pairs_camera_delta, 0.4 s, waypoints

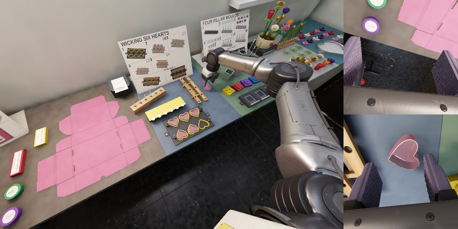R 228 -207 790, 0 53 85, 87 -41 26, 56. L -603 147 329, 0 53 85, 79 -52 32, 94. Camera 1400, 0 -53 -85

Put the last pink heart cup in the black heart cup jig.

R: position x=+2 y=+18 z=+30 rotation rx=+0.3 ry=+0.0 rz=-0.2 | L: position x=+0 y=+0 z=+0
